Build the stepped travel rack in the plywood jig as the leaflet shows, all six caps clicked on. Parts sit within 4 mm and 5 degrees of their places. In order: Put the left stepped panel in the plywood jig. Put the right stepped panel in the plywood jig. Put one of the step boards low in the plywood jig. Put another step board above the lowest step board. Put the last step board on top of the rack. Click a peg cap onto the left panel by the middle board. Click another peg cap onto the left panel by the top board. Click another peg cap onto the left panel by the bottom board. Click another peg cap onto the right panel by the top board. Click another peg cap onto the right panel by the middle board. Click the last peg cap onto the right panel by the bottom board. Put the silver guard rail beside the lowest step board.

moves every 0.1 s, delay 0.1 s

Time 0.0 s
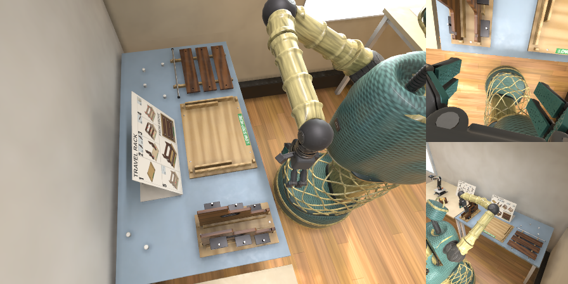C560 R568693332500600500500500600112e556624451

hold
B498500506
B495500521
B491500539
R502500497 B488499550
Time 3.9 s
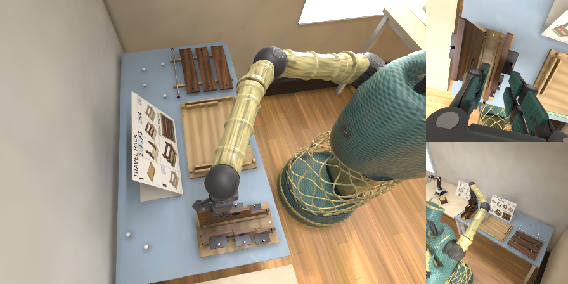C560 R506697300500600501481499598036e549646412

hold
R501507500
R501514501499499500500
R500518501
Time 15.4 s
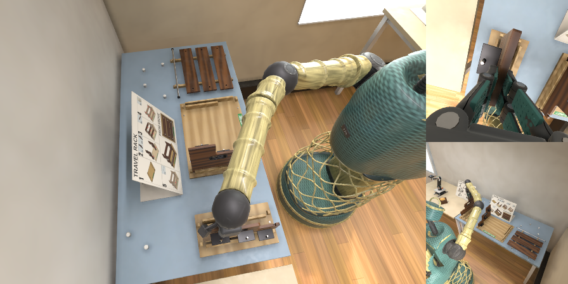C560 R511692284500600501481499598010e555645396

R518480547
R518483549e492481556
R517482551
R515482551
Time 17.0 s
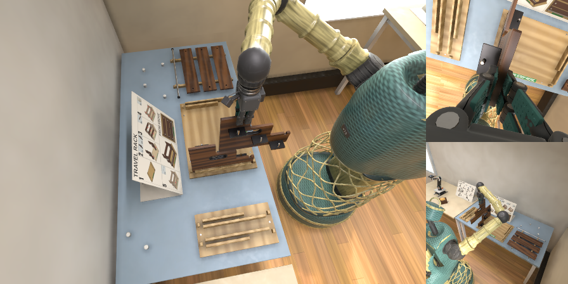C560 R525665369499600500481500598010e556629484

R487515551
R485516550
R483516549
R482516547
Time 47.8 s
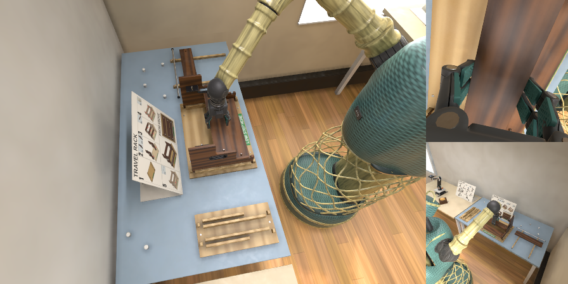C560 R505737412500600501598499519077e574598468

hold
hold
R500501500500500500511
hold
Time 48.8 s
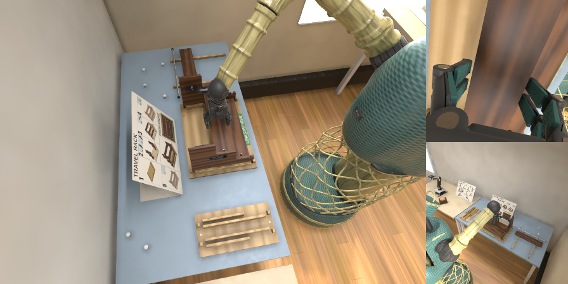C560 R505738412500600500598500519089e573598468

R504472510e513483512
R506471520e517481518
R508477533e518484527
R509483545e519487535
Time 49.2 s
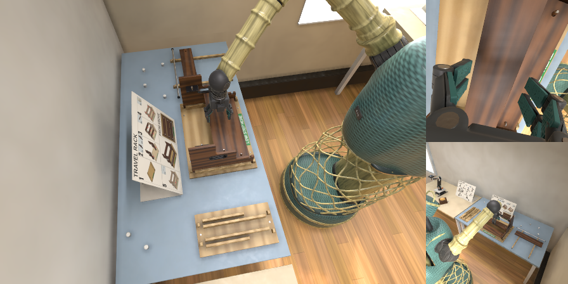C560 R506727416500600500598500519088e579592473

R508487551e519490539
R506487552e519494539
R502487553e519496538
R498488552e517499536
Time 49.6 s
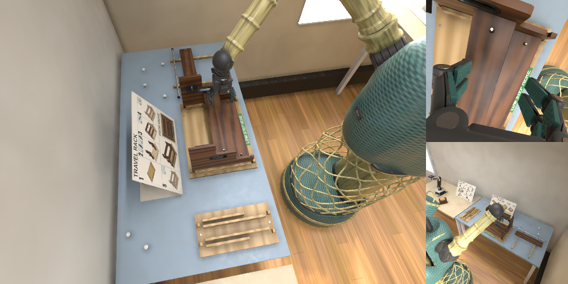C560 R509721437500600500598500519088e587587489

R493492553e513504534
R489496553e509508531
R486500551e506511527
R484504547e502514523
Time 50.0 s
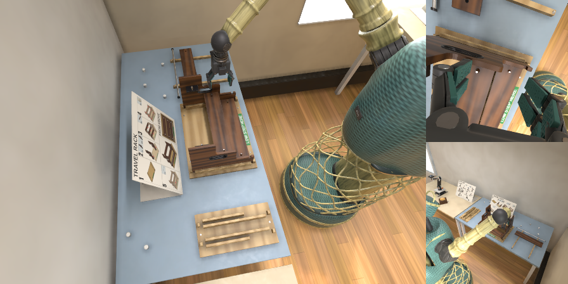C560 R506717460500600500598500519088e593589505

R481512544501499500500e496520520
R479519543e492524517
R476524542e489527514
R474524542e487529512
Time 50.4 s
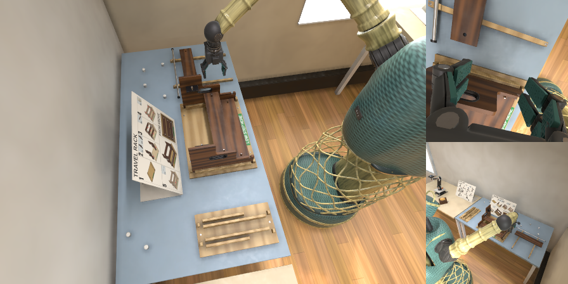C560 R499722480501600500598499520088e592597514

R473524540e486530510
R471524538e484532507
R469524537e483535505
R468524537e482537503
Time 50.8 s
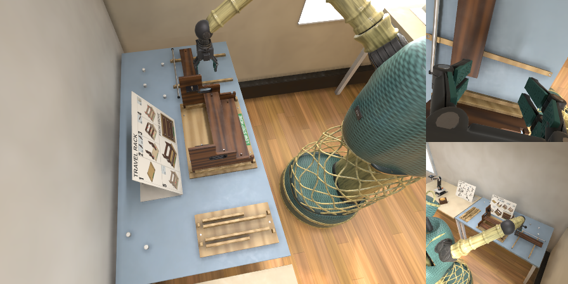C560 R487732497501600500598499520088e586611519

R468524535e481538500
R467524534e479541497
R466523532500499501500e480543494
R469521529
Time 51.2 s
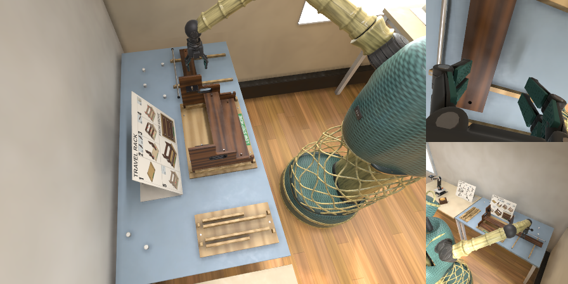C560 R473743513501600500598499520088e578628519

R475517522
R483511515
R491504506
hold
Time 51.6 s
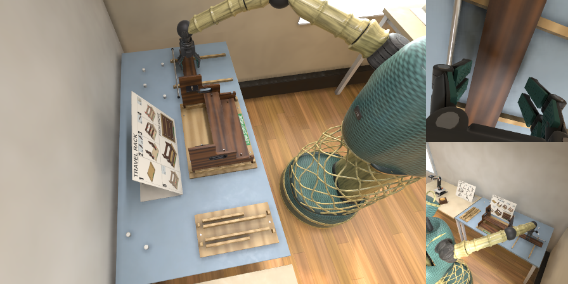C560 R462751524502600499598499521088e571644516

hold
hold
hold
hold
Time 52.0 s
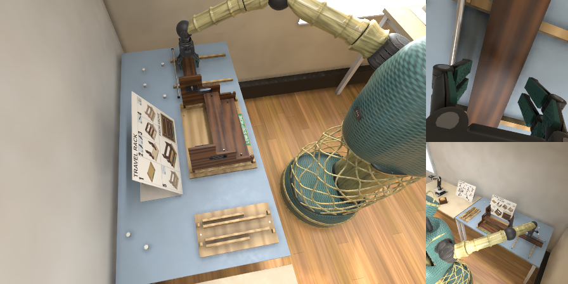C560 R461751524501600500598500521088e571644516

R500505499
R500511499
R500515500
R500515500
R500514499
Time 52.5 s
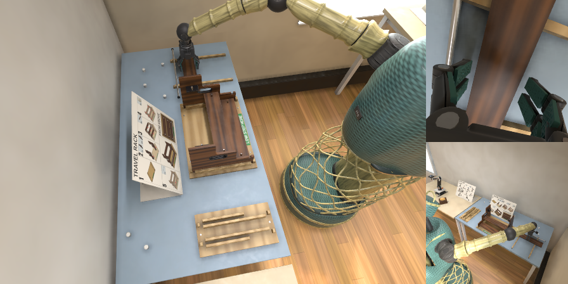C560 R461755524501600500598499521089e570647516

R500511499
R500506499
hold
hold
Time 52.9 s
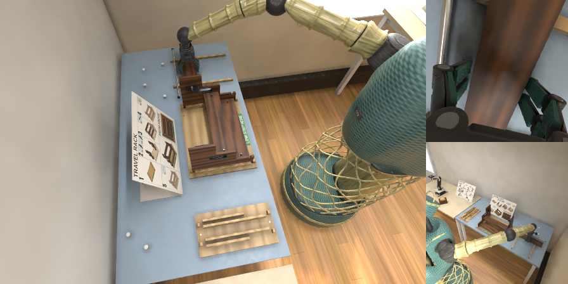C560 R461760524501600500598499521089e570650515

R500499500501500500476
hold
hold
hold
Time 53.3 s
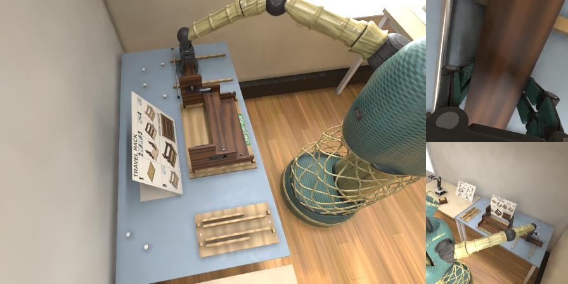C560 R461760524501600501598499521078e569650515

hold
hold
R501490499
R501479497
R501463492e505474500
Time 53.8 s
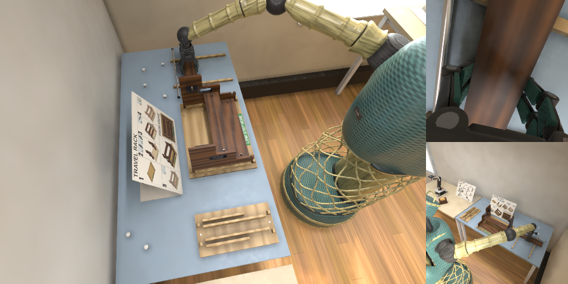C560 R461758524501600501598499521077e570650515

R502453487e507467499
R502447485e508464498
R503447485e509466498
R502446484e509467497
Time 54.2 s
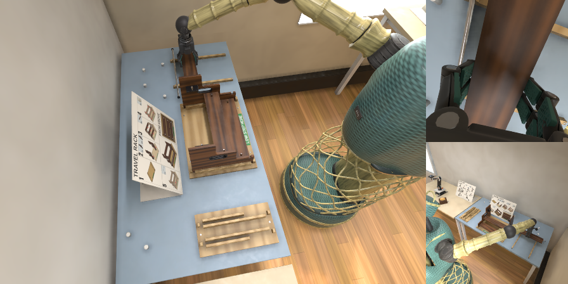C560 R462739519500600501598500521077e573637516

R503447484e509469496
R503446483e509470495
R503447484e509472494
R503448484e509474494
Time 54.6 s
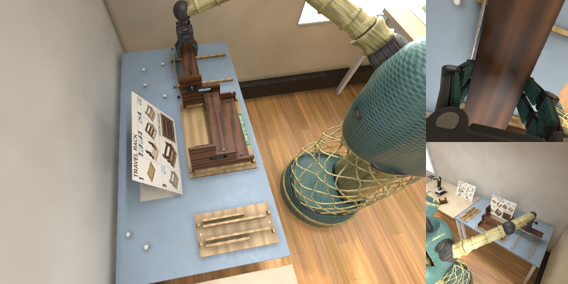C560 R463716512500600501598500521077e577622514

R503452483e508476493
R504462477e506478491
R505475469e504481489
R506487458e502483487
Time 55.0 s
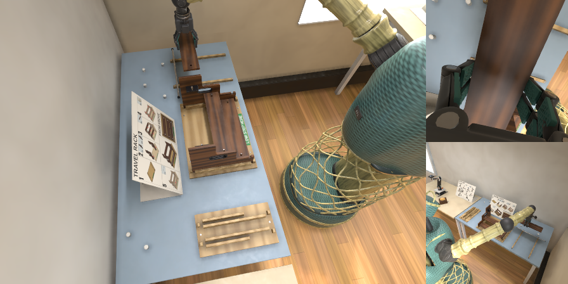C560 R465699504500600501598500521077e581612511

R507495451499501500500e501484484
R509499447
R510498447
R509497447
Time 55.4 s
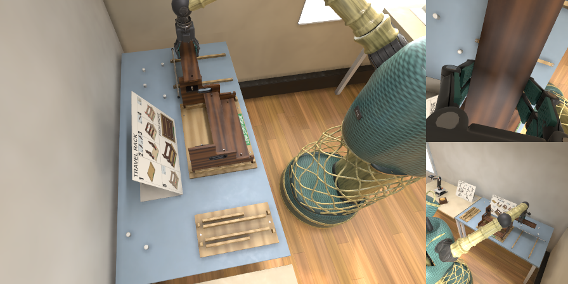C560 R468697483500600500598500520077e581605505

R509499447e497488477
R509500447e497487474
R509498446
R510498446500500500500
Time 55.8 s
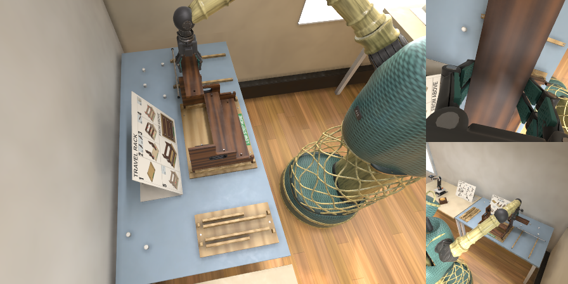C560 R472697460500600500598500520077e580599495

R510499447
R509499447e496492472
R509499447e494497477
R509499447e493503483
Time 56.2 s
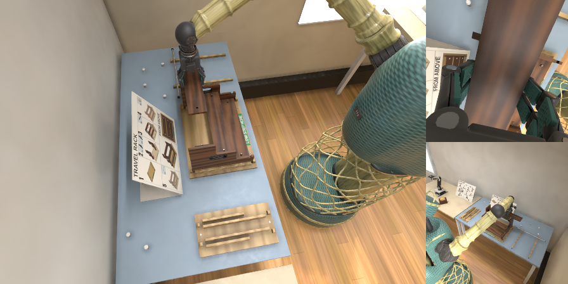C560 R476697438501600501598499520077e579596484

R509500449
R509503451499501500500
R508506455
R506507465
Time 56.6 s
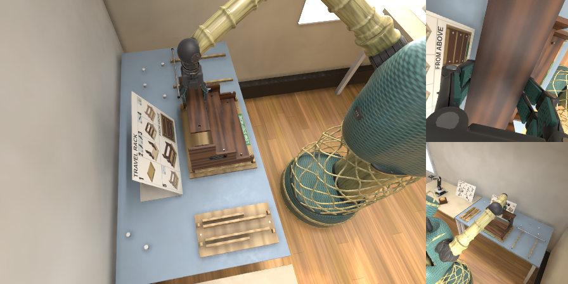C560 R479698416500600500598499519077e576596475

R504506477e496501484
R502503490
R501500497
hold
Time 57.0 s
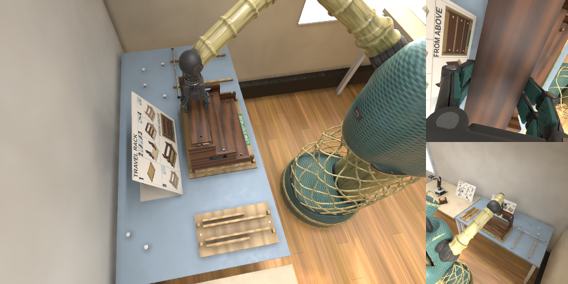C560 R481701408500600500598500519077e574597468

hold
R500508500
R500516499501500500500
R500522500
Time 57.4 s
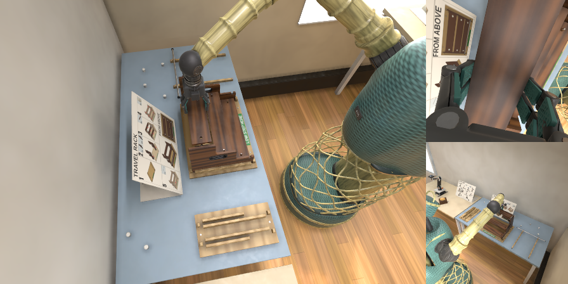C560 R481703408500600500598500519077e574597468

R500522500
R501519500
R501515500e496505497
R500513500e497504496
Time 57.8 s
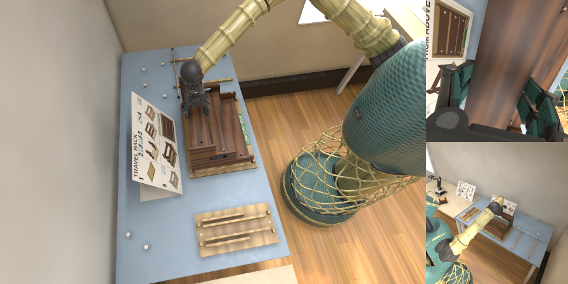C560 R481712408500600501598499519077e571602468

R500512500
R500511500
R500510500
hold
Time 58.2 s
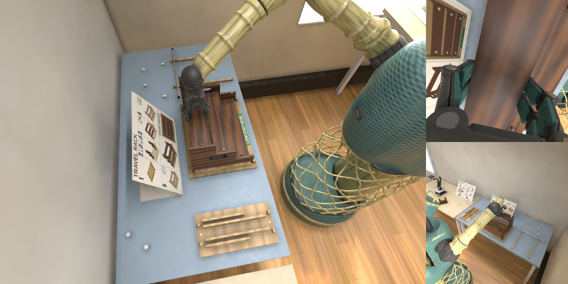C560 R481717408500600501598499519077e570604467

R501501500
hold
hold
R500501499500500500511
hold
